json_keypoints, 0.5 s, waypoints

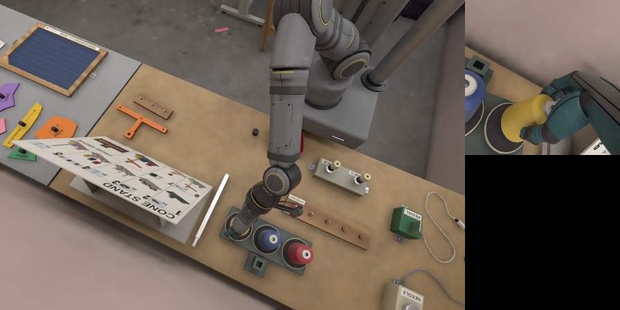R 554 -67 111, 0 0 -100, 92 -39 0, 43, tips 13 11 105, 18 66 106, 4 67 106. Base. Camera 620 -101 761, -35 -10 -93, -40 91 5
{"arm": {"points": [553.9, -67.0, 230.8, 524.6, -55.1, 110.8, 582.5, -79.8, 110.7], "thumb": [13.3, 10.8, 104.8], "index": [18.0, 65.8, 105.5], "middle": [3.5, 66.8, 105.7]}, "base": [0.0, 0.0, 0.000]}

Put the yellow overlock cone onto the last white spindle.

{"arm": {"points": [552.7, -67.4, 206.0, 531.1, -57.7, 85.9, 575.7, -76.9, 86.1], "thumb": [14.2, 28.8, 101.8], "index": [17.6, 54.9, 104.4], "middle": [4.0, 59.8, 104.5]}}
